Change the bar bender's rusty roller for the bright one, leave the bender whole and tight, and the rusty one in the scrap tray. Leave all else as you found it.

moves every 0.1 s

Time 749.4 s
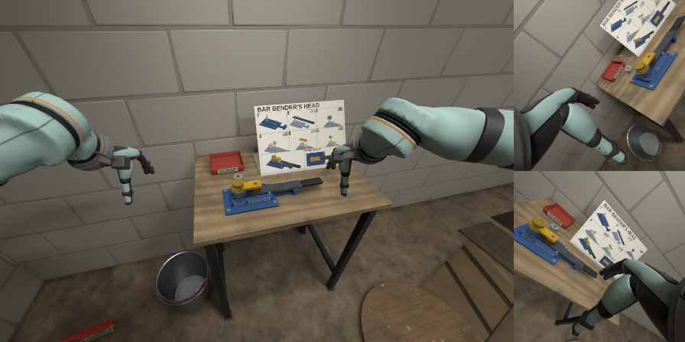C537 R548579345500600500499500600081t513490603i518589604m503590605e611529280 L435574333500600500501500400080t513510603i518411604m503411605e376552269

R500499499 L500498499
B504499500
B513498499
L501500501 B525496497
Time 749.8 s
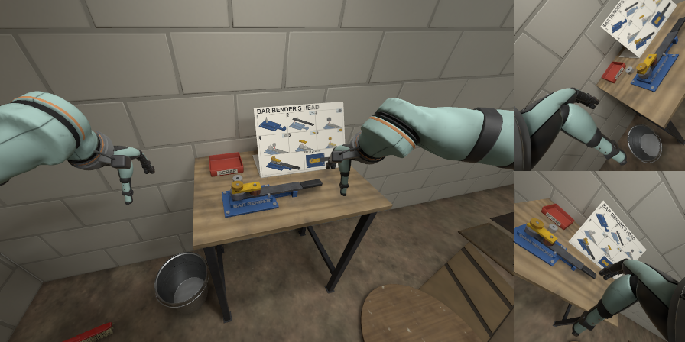C537 R548578346500600500499500600081t513490603i518589604m503590605e611530281 L435574334500600500501500400080t513510603i518411604m503411605e376553270

B536493496
R502502505 B546491495
B552490494
B555490494
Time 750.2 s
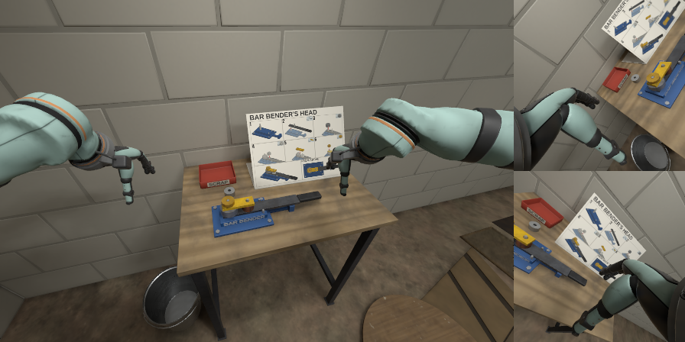C537 R548579345500600500499500600081t513490603i518589604m503590605e610529277 L434574334500600500501500400080t513510603i518411604m503411605e376553265

B554490495
B550490495
B544491495
B535493496
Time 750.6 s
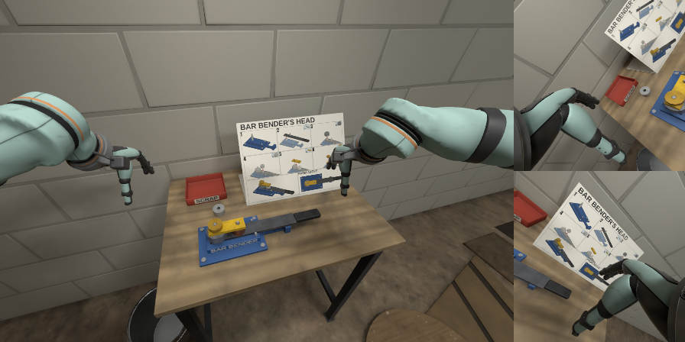C537 R548579344500600500499500600081t513490603i518589604m503590605e611529277 L434574332500600500501500400080t513510603i518411604m503411605e375552265

B524496498
B511498499
hold
hold
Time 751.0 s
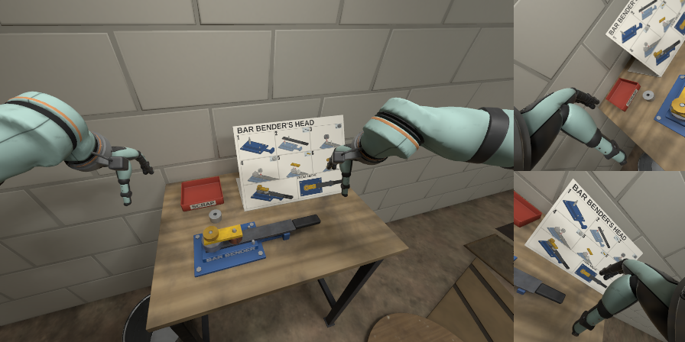C537 R548578344500600500499500600081t513490603i518589604m503590605e612529279 L434574332500600500501500400080t513510603i518411604m503411605e376552267

hold
hold
hold
hold
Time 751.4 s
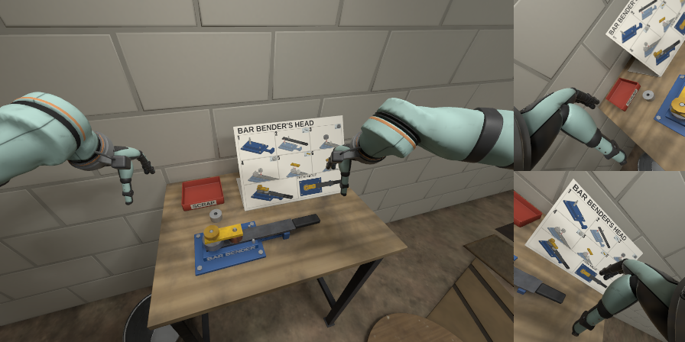C537 R548579345500600500499500600081t513490603i518589604m503590605e611529280 L434574333500600500501500400080t513510603i518411604m503411605e376553268

hold
hold
L510505497500501500500t500496501i500504501m500504500
L521515499500503500500t500490501i500510501m500510500
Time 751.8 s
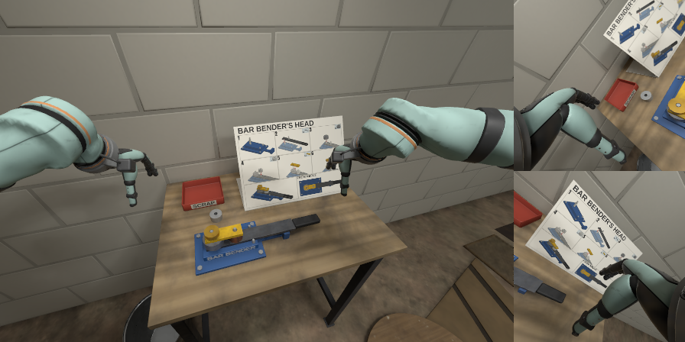C537 R548578345500600500499500600081t513490603i518589604m503590605e611529280 L438576333500600500500500400080t513508604i518414605m503413605e377553270

L532523500500505500500t500489501i500512501m500512500
L540529499500506500500t500487500i500512500m500512500
L544531498501507500500t500496500i500502500m500501500
L545532497501507500500t501482500i500511500m500506500
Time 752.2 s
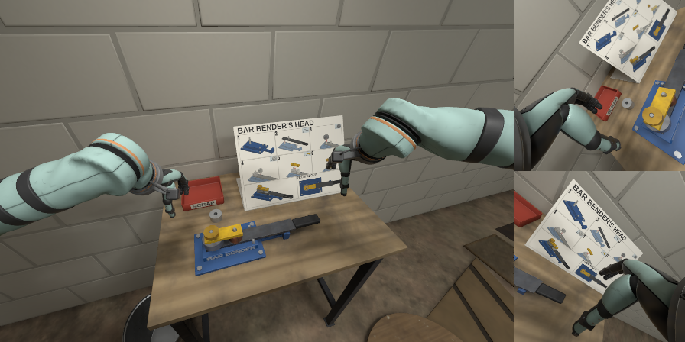C537 R548579345500600500499500600081t513490603i518589604m503590605e611529280 L455590333500600500491500400059t513496605i518425606m503423605e384562279

L542533497501506500500t500497500i500503500e527532521
L536534497500506499500t500486499i500508500e525534515
R500499499 L522531498500504499500t499505500i500498500
L508524499
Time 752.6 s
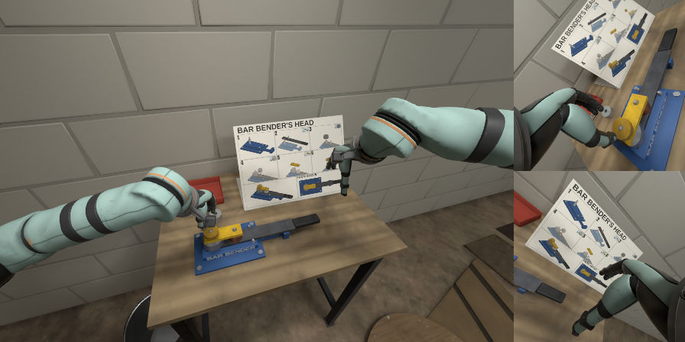C537 R548579345500600500499500600081t513490603i518589604m503590605e611529280 L468604332500600500484500401045t513488605i518431606m504428605e394574286

L502513499t500507500
L500505498
hold
hold
hold
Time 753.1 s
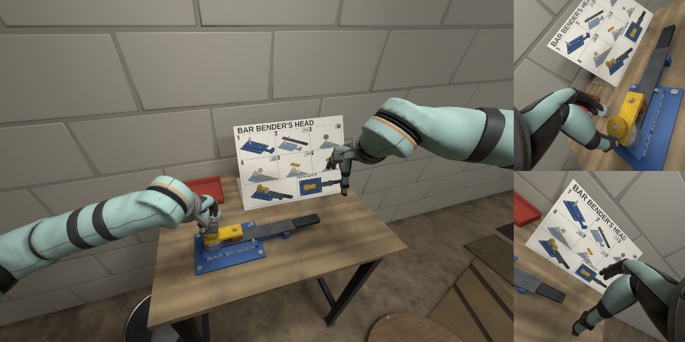C537 R548579345500600500499500600081t513490603i518589604m503590605e611529280 L468607332500600500484500401051t513493605i518429606m504429605e394577286

hold
hold
L499497499
hold
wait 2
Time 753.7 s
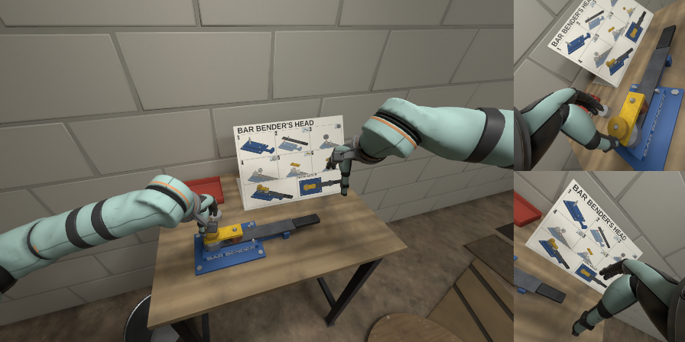C537 R548579345500600500499500600081t513490603i518589604m503590605e611529280 L468607332500600500484500401051t513493605i518429606m504429605e394577286

L500508498
L500517497t500498500i500501500m500503500
L500519498t500492500i500507500m500508500
L500517498t500488500i500510500m500512500
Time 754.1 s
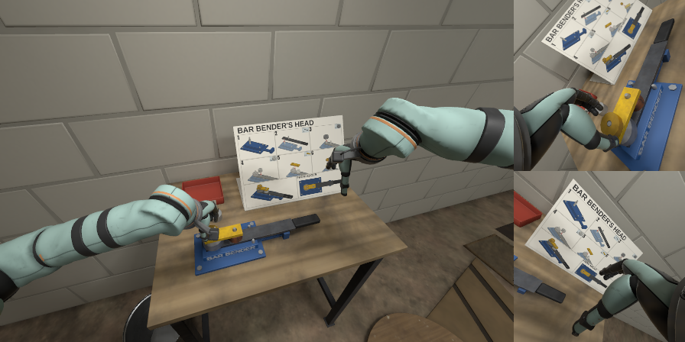C537 R548579345500600500499500600081t513490603i518589604m503590605e611529280 L468613332500600500484500401047t513491605i518431606m504432605e394581284

L500510498i500510500m500505500
Lt500496500i500501500m500500499
Lt500494499i500506499m500504499
Lt502477494i499517496m500510498
Lt504464486i499527492m500515496
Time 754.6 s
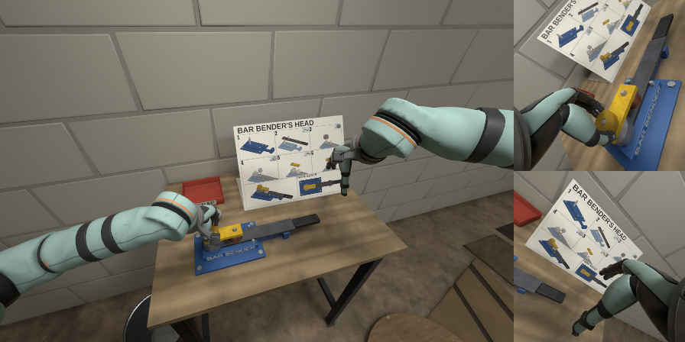C537 R548579345500600500499500600081t513490603i518589604m503590605e611529280 L468616332500600500484500401035t513483605i518435606m503435605e394583283

L499500499500497500500t504461482i499529490m501517495
L499499499500484500500t504460481i499530489m501518494
L499499499500470500500t503469489i498522494m501513497
L500499499500464500500t501489498i498507499m499505499
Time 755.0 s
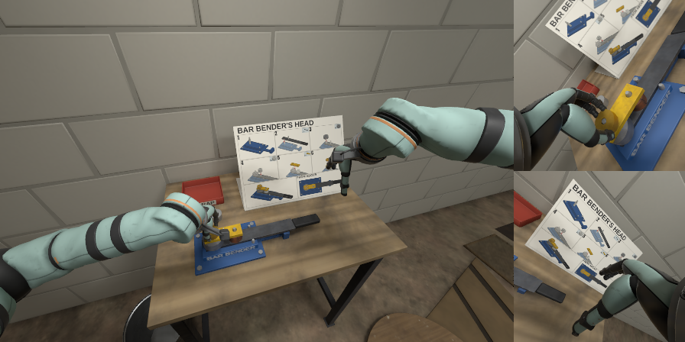C537 R548579345500600500499500600081t513490603i518589604m503590605e611529280 L468616332501600500508500400032t511482604i523437605m504436605e398583287

L500499499500467501500t502501500i496499500m499499500
L500499499500492501500t502502500i498498500m500498500
L499499498500521500500t501502500i498498500m500498500
L498499498500540500500t501502500i499498500m500498500
